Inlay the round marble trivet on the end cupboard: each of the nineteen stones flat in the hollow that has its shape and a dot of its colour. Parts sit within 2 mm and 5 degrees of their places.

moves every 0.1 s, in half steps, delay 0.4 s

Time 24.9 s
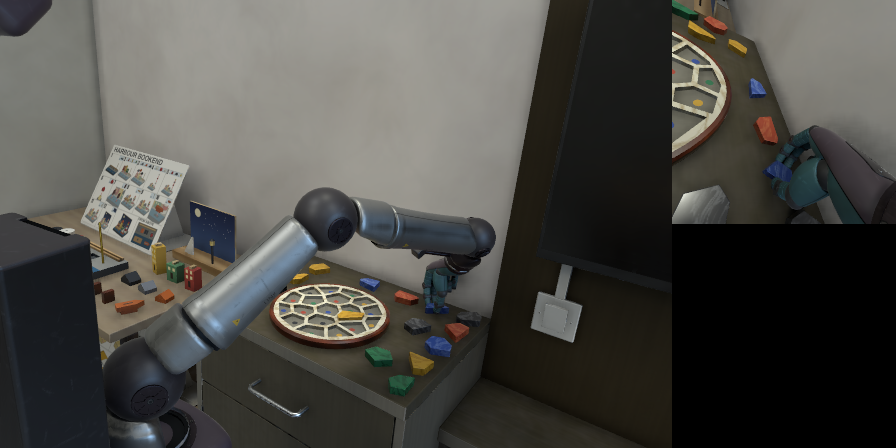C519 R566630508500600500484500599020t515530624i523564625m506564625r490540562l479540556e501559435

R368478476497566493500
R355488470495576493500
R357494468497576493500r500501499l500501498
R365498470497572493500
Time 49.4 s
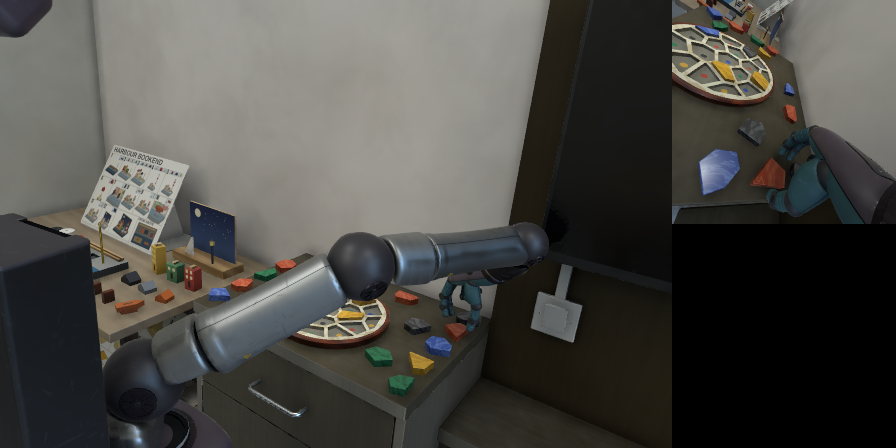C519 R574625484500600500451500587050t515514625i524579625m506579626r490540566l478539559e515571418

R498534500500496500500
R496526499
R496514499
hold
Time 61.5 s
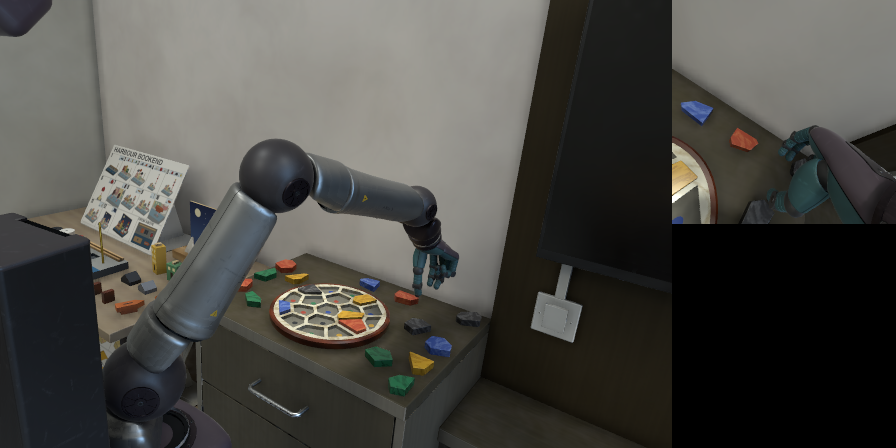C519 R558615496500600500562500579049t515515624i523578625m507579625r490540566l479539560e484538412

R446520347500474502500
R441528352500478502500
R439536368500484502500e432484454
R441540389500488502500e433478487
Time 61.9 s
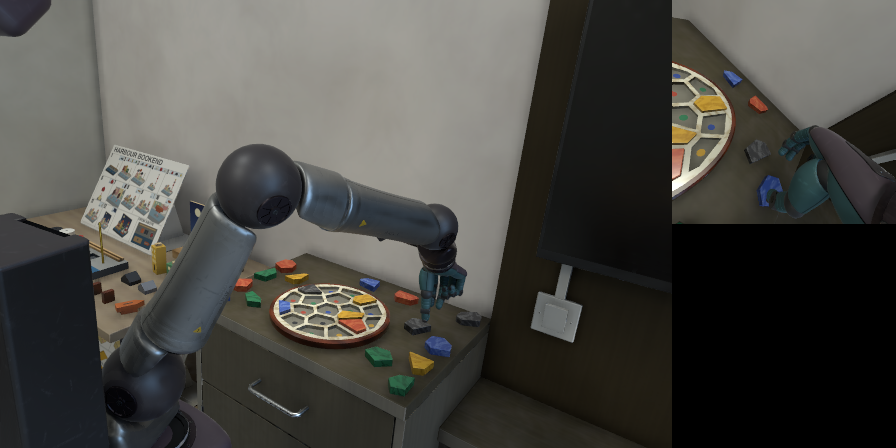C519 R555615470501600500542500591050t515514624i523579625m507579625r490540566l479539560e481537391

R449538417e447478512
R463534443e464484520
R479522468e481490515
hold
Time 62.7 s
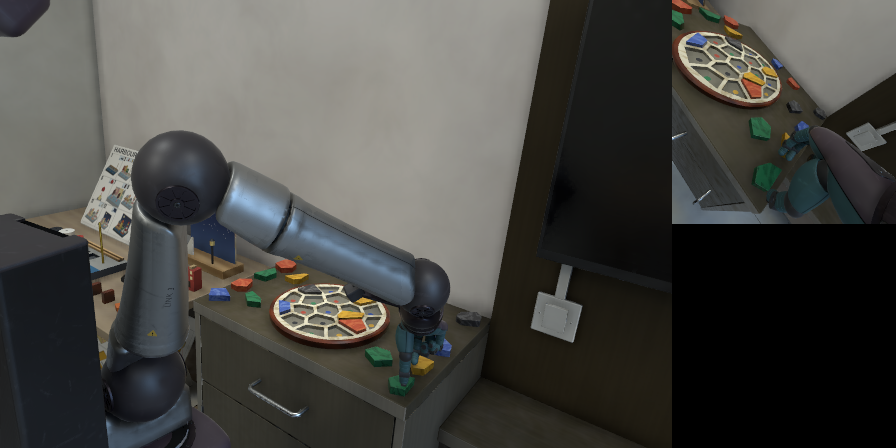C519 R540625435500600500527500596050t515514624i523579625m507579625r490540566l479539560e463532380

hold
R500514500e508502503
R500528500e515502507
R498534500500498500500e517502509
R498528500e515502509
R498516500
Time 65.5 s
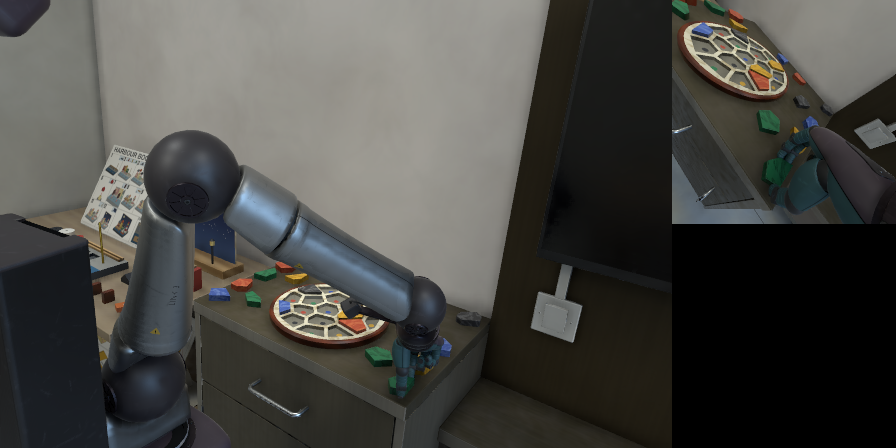C519 R540631435500600500526500596036t515521624i524571625m506572625r490540564l479539558e466532382

R523466534500502500500l500500498
R542466568500504500500t501514497r500501497l500501498
R556468600498508500500
R563470624498512498500r500501498l500501498
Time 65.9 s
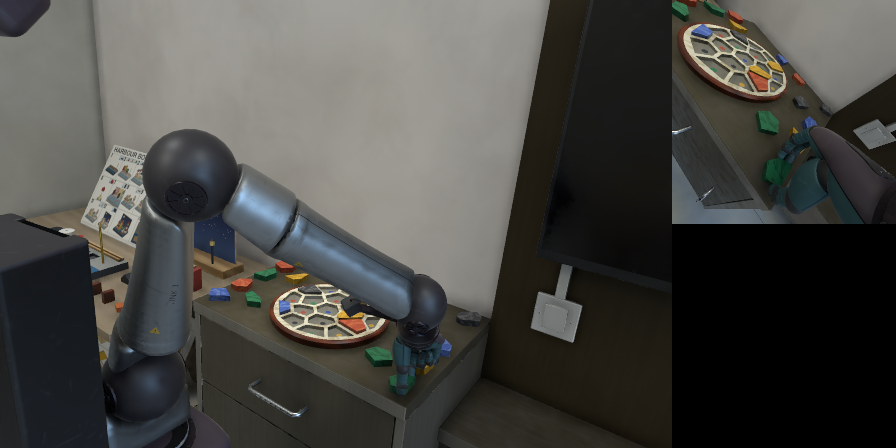C519 R540629435500600500527500596035t515521624i523571625m506572625r490540561l479540555e465532382

R562474638498518498500
R557478645498524498500
R551482648496528497500r500501499l500501499
R542488653497532495500
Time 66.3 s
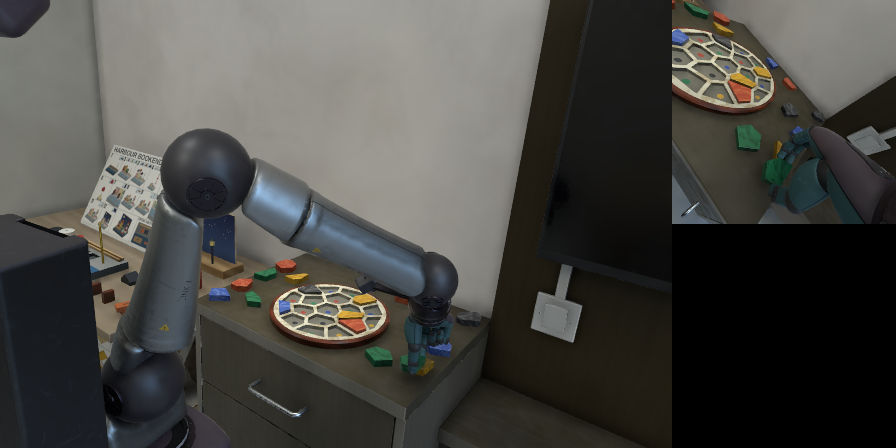C519 R547624446499600499529501596035t515521624i523571625m506571625r490541558l478541553e469532387

R535492656497538495500
R525494658497544493500
R513496658495550493500
R491498653493558491500
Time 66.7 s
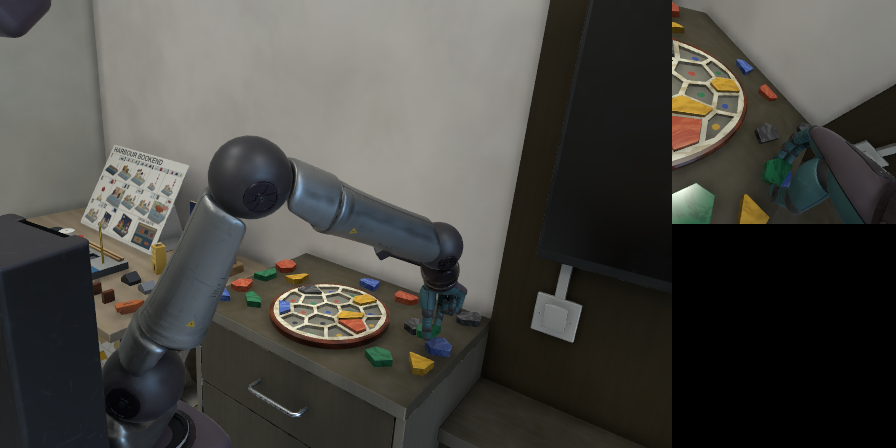C519 R556621469500600498541502591035t515521624i523571625m506571625r490542556l478542551e479535397

R469498641494564489500
R440496618494570487500
R405494582494574487500
R378492537494574485500
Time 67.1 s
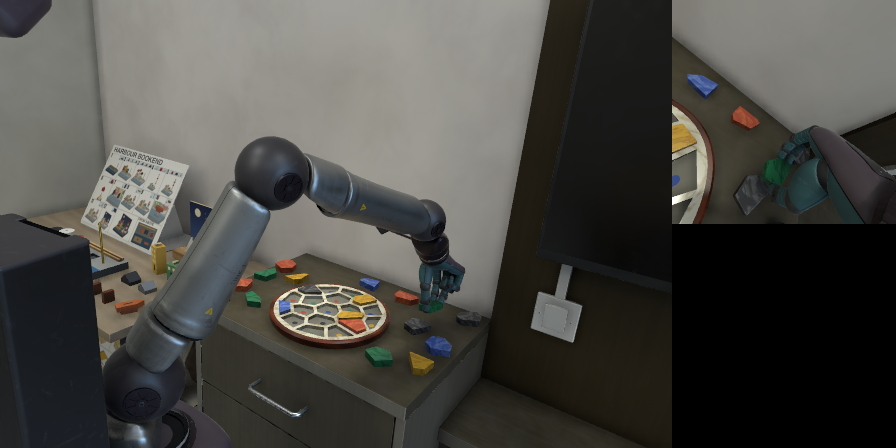C519 R560621494500600495562504578035t515521624i523571625m506571625r490542556l478542551e483538416

R362492489494566487500
R362494449496554487500
R372498418495540491500
R388500405497528493500
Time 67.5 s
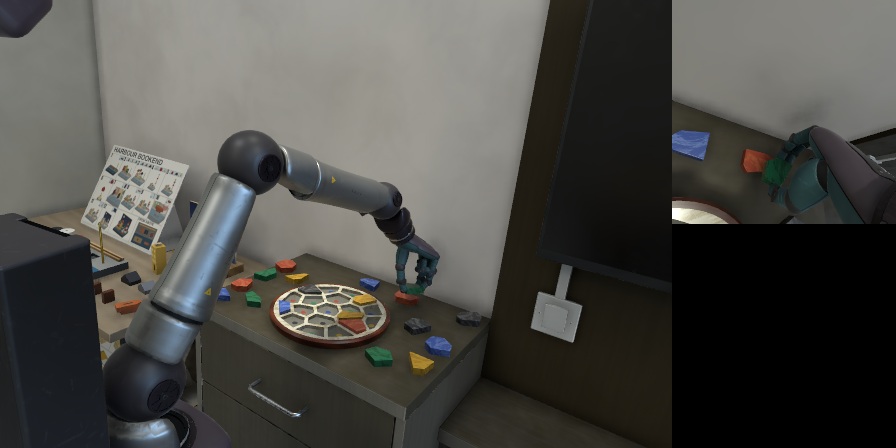C519 R550621513503599490587503549035t515521624i523571625m506571625r490542556l478542551e472540438

R410502406496518497500
R434506422
R460516449
R483520471
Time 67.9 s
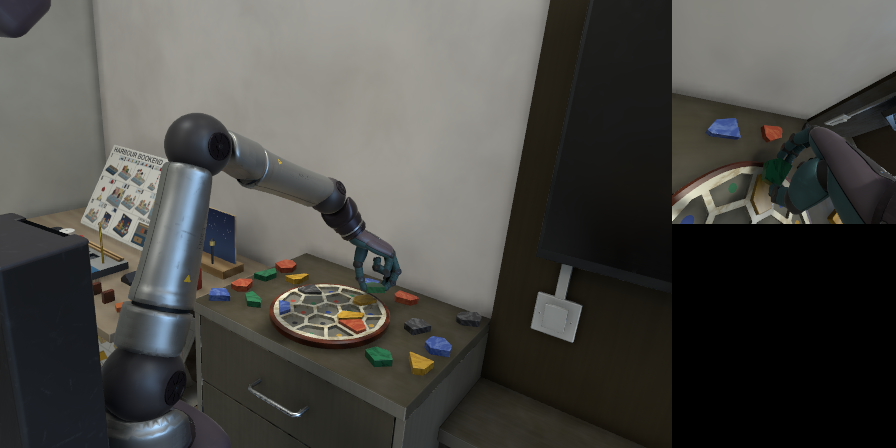C519 R528620506506599487597497522035t515521624i523571625m506571625r490542556l478542551e452535440

hold
R499508494
hold
hold
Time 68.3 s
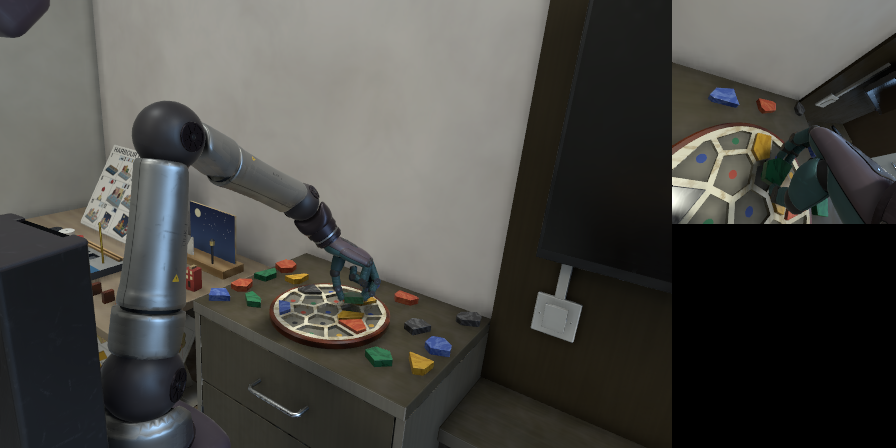C519 R518622495506599486599496517035t515521624i523571625m506571625r490542556l478542551e444530429

hold
hold
hold
hold
R501498496
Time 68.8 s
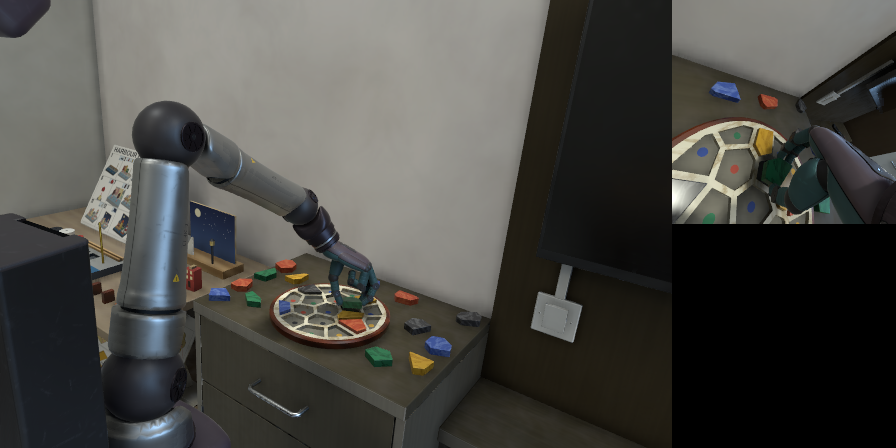C519 R518623494506599485599497517035t515521624i523571625m506571625r490542556l478542551e444530430

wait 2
R501500496517498497500
R501504496531498495500
R499506494542496493500
R499506494544496493500
R499508496531496495500
R497508495
R497508495
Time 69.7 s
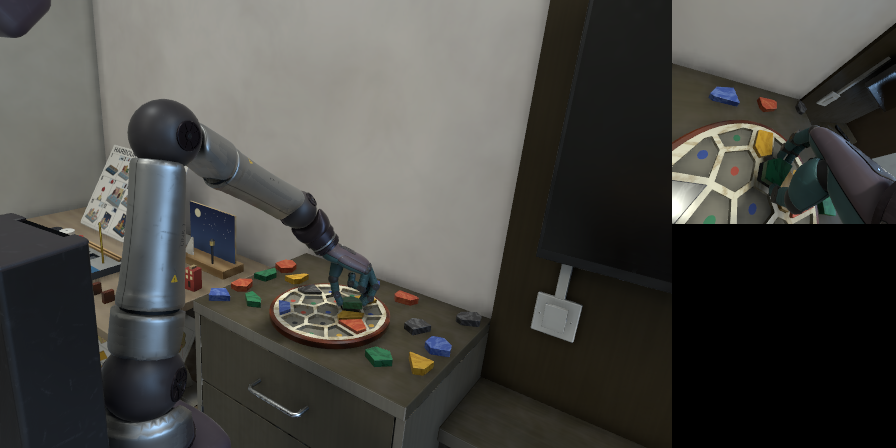C519 R518624494508600495598493517035t515521624i523571625m506571625r490542556l478542551e444530427

R497504493502500500500t500514497m500494498r499501499
R497502493500502502500
R497500493
R497500495498500502500
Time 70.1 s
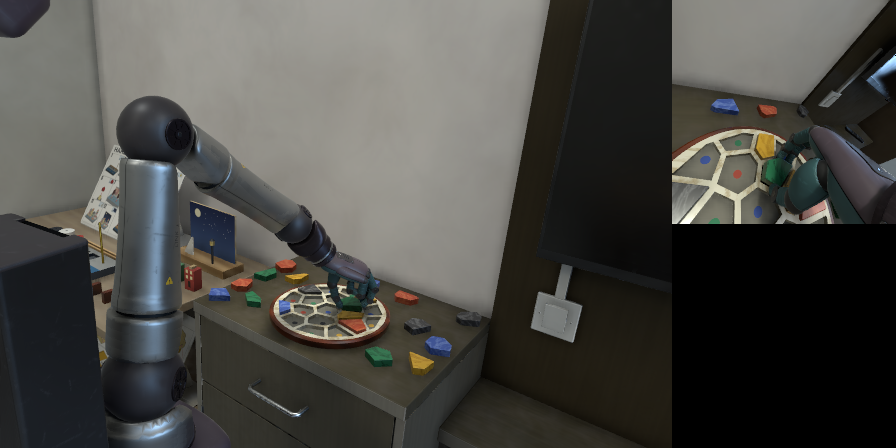C519 R518625494510599511598488517035t515521624i523571625m506571625r490542556l478542551e442528422

hold
hold
hold
Rt500509499i500494499m500494499
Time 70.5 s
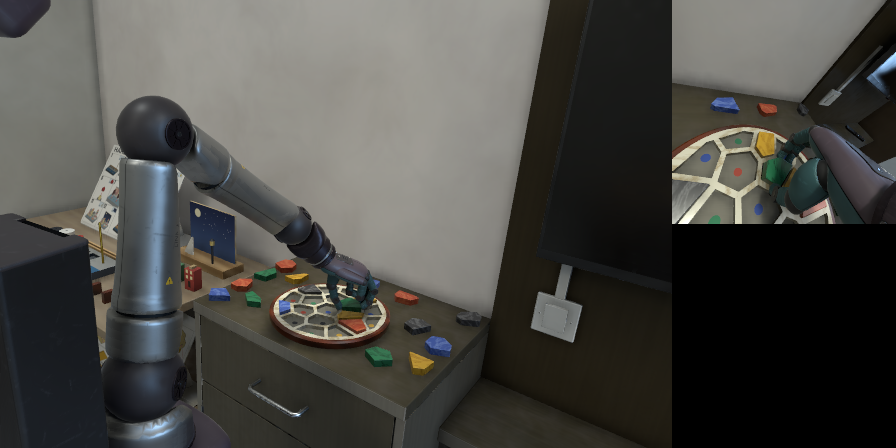C519 R517626494510599511598488517035t515522624i523572626m506572625r489543555l478542551e442528422

R499498496t500503500i500498500m500498500
R499496496t500499500i500501500m500501500
R499494496t500497500i499503500m500503500
R498480498t500495500i500505500m500504500
R501466504500496500500t500494500i500506500m500505500r500499504l501498503
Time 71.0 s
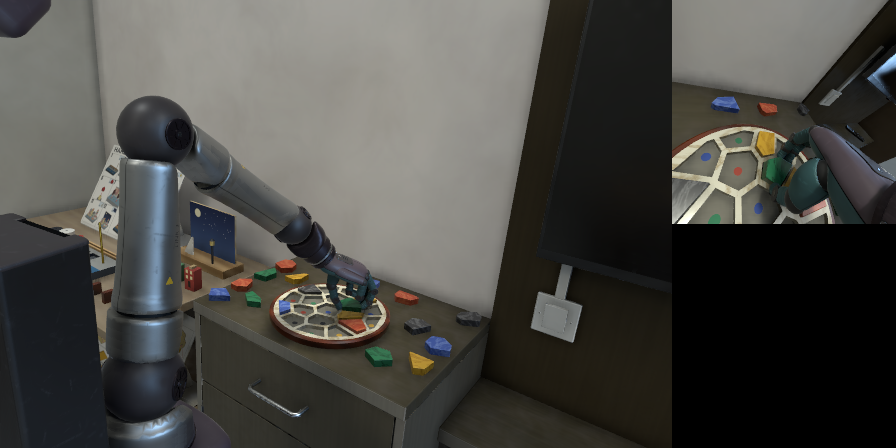C519 R517626494510599511598489517035t515522624i524572626m507573626r489543555l478542551e442528422

R513464534496478499500i500503500m500503500l501497505
R523472569494456499500r500498506l500499503
R534486601490436498500r500499503l501499505
R539492618490426498500
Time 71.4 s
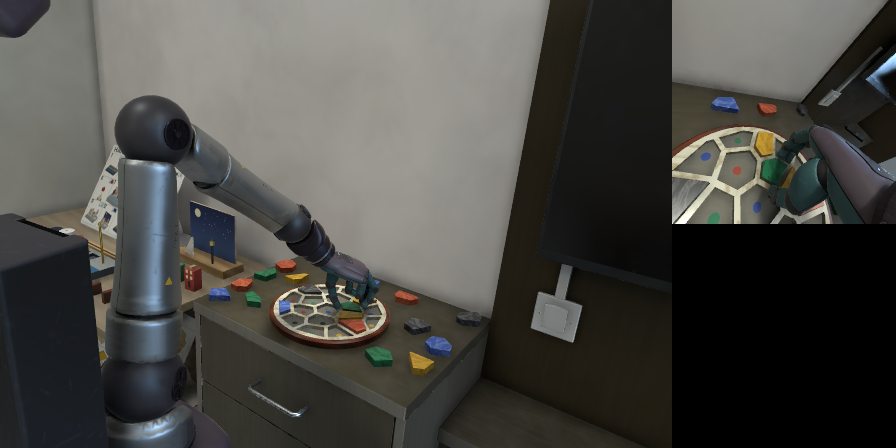C519 R517624494510599510598489517044t515518624i523577626m507577626r489543556l478542551e442528421

R542496625490420498500r500500502l501499504
R544498625492420501500
R542504616494424501500r500500502e635542532
R538512603496432501500r500500502e633550528
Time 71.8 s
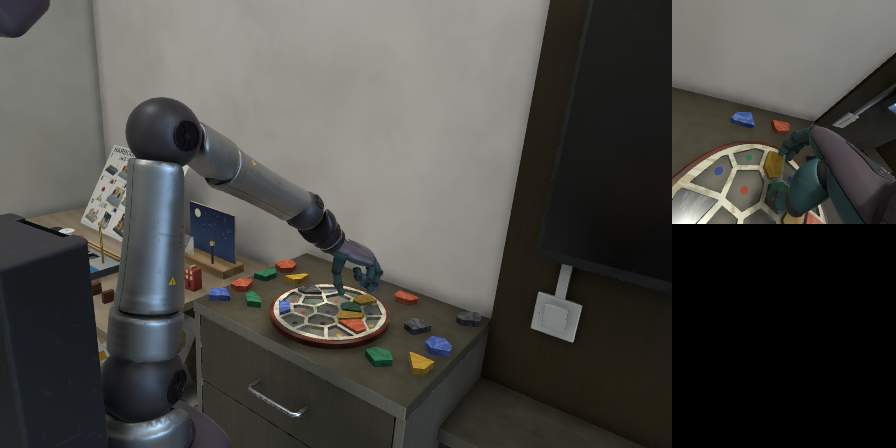C519 R520620505507599508591490541049t515515624i523579626m507579626r490541562l478539557e445529423

R526522575498450502500r500500502e606546521
R517528547500468500500
R506524523
hold
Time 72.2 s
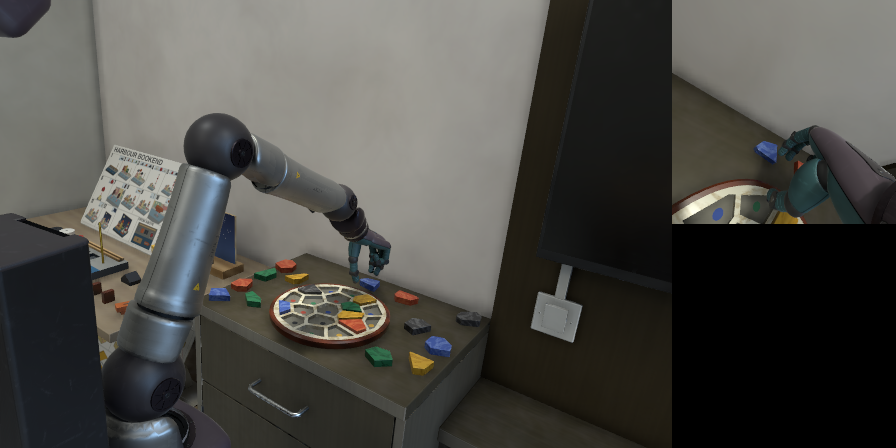C519 R527621525504600504565494576049t515515624i523579626m507579626r490540564l479539559e461534432

R500504502502498500500
hold
hold
hold
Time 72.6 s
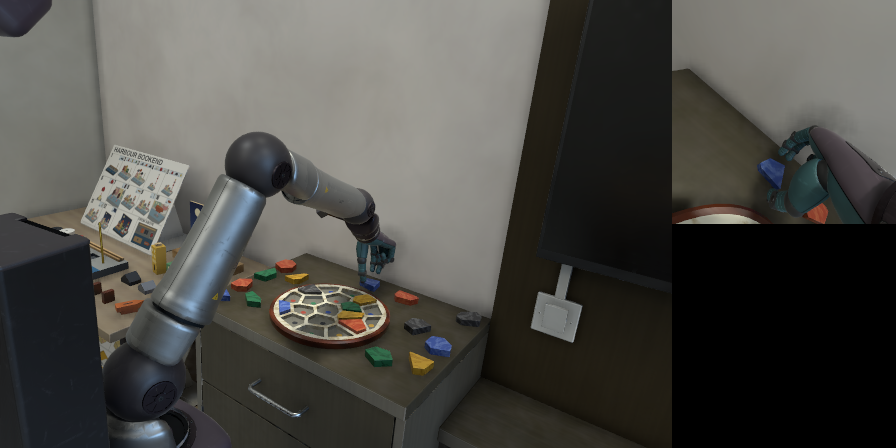C519 R530625533503600504550495586049t515515624i523579626m507579626r490540566l479539560e475540435

R502508500t500503500i500498499m500498499
R505518505t500508499i500496499m500495498r500500499l500501499
R505526505t500503500i500499500m500498500r500500501l500501500
R504526503t500507499i500497500m500496500r500500499l500500499
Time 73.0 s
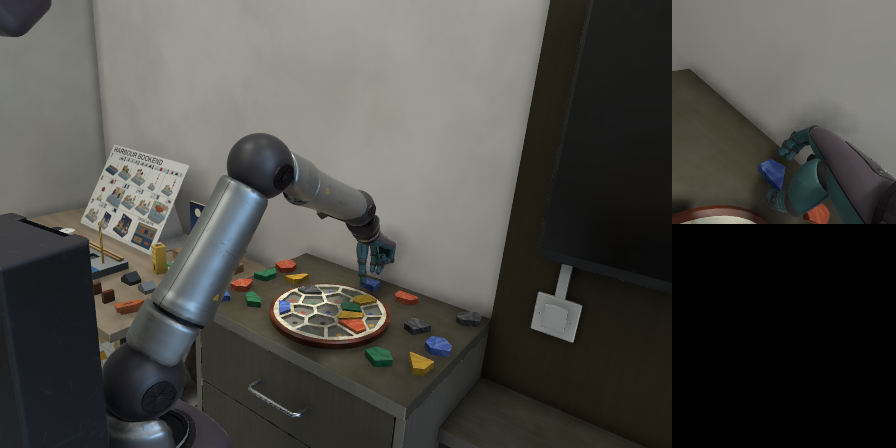C519 R530625533503600505550494586049t515515624i523579626m507579626r490540566l479539560e476540435

R500520500t500498500i501500500m500500501r500500501l500500501
R498516498
hold
hold
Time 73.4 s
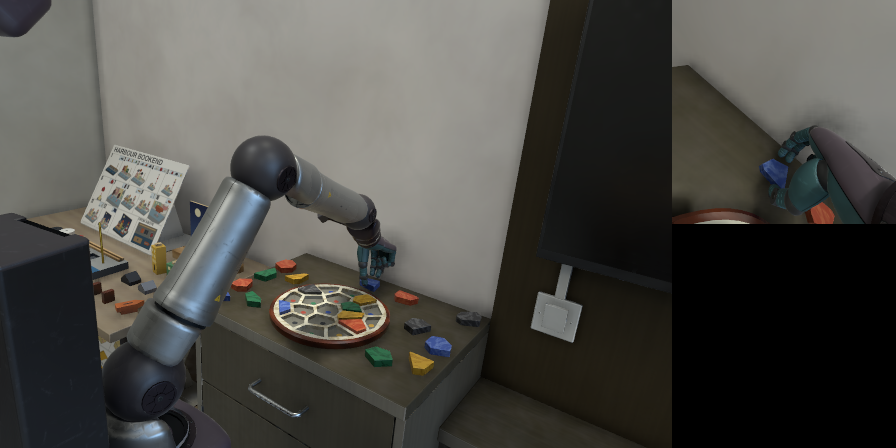C519 R530628534503600504550495586041t515520624i523576625m507576625r490540566l478539559e477541436

hold
R500498498
hold
hold
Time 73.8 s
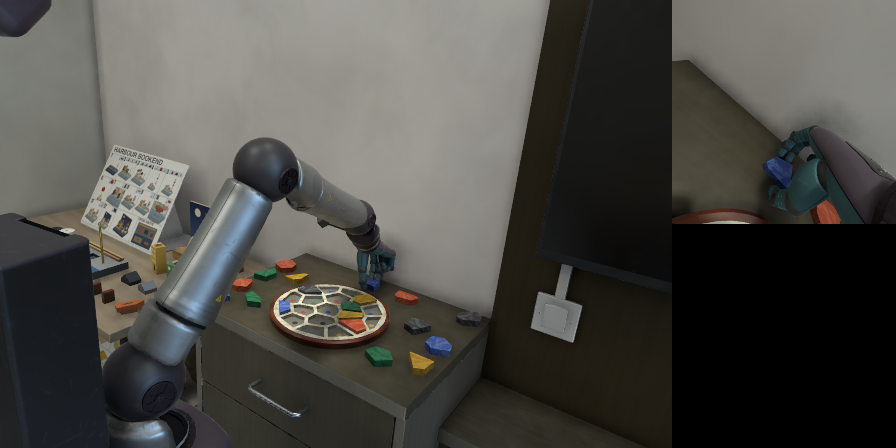C519 R530631534503600504550495586042t515519624i524576625m507575626r490540566l478539560e478542437

Rt500510501i500489501m500494500
hold
Rt500504500i499494500m500494500
Ri499497499m500494499
Rt500507499i499494499m500497499r500500499l501500499
Rt501514497i500493498m499497498r500500497l501500497
Rt501519495i499492498m499496498
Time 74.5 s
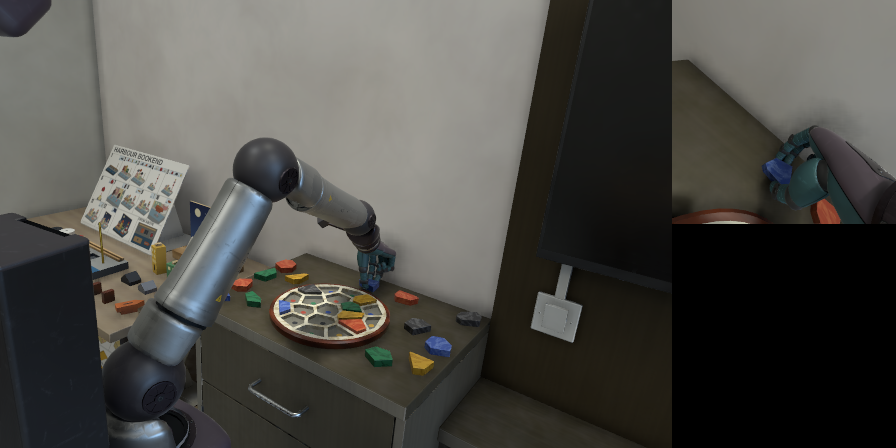C519 R530631534503600505550494586029t515525625i524568626m507571626r490540566l478539560e478542437

Rt502517496m499494498r500500497l501500497
R500492498i499491498m500493498r500500497
R500480498l501500498
R497464495500508500500r500500497l500500498
